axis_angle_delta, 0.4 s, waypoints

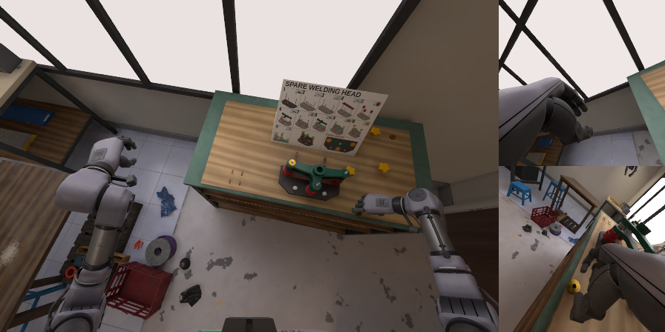R 326 -485 37, 0 1 -100, 20 98 1, 23, tips 15 20 108, 23 73 110, 5 43 74, -11 40 66, -27 37 60. L 469 380 312, 34 7 -94, -92 -19 -34, 27, tips 15 -26 125, 22 -68 126, 5 -67 125, -11 -40 66, -27 -38 59. Base. Head 0 69. Camera 216 0 854, 36 0 -93, 0 -100 0

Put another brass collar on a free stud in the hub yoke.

right position: 0.1 0.0 -2.8; rotation: -1.00 -0.02 0.03 0.6; gripper: 2.2; thumb: 0.0 -0.1 0.0; index: 0.0 0.0 0.0; middle: 0.0 0.0 -0.1; ring: 0.0 0.1 0.0; little: 0.0 0.0 0.0
left position: 0.0 0.0 0.0; gripper: 2.7; thumb: 0.0 0.0 0.0; index: 0.0 0.0 0.0; middle: 0.0 0.0 0.0; ring: 0.0 0.0 0.0; little: 0.0 0.0 0.0
base: 0.0 0.0 0.0
